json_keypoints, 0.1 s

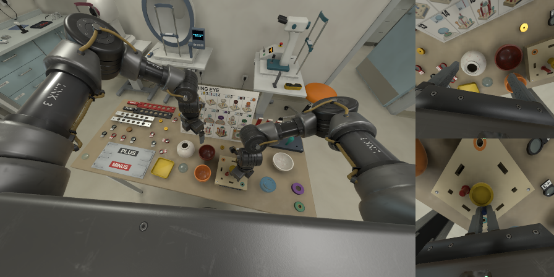R 352 -132 909, 0 0 -100, 75 -66 0, 11. L 514 105 1007, 0 0 -100, -67 -75 -1, 110. Base. Camera 120 5 1583, 54 4 -84, 7 -100 0
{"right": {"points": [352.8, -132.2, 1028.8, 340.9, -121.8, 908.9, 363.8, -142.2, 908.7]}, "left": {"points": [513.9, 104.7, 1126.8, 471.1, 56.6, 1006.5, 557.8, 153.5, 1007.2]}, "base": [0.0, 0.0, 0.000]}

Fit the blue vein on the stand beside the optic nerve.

{"right": {"points": [351.7, -132.0, 1024.6, 341.3, -123.0, 904.7, 361.8, -141.1, 904.6]}, "left": {"points": [514.2, 104.6, 1126.8, 471.4, 56.5, 1006.5, 558.0, 153.4, 1007.2]}}
